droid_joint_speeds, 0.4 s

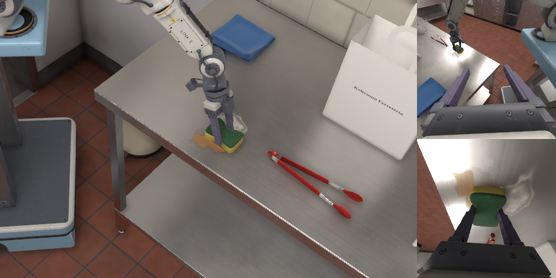R joints 19 65 73 -18 26 40, 834 -415 20, 22 -22 -95, 71 71 0, 47. L joints 14 21 123 58 77 39, 602 60 304, -7 -87 -48, -100 4 7, 80. Torso joints 841. Camera 554 -1338 1195, 15 61 -78, 99 -13 9

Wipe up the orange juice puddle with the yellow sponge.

[-0.02, -0.26, 0.65, -0.36, -0.36, 0.40, 0.42, 0.00, 0.00, 0.00, 0.00, 0.00, 0.00, 0.00, 0.000]
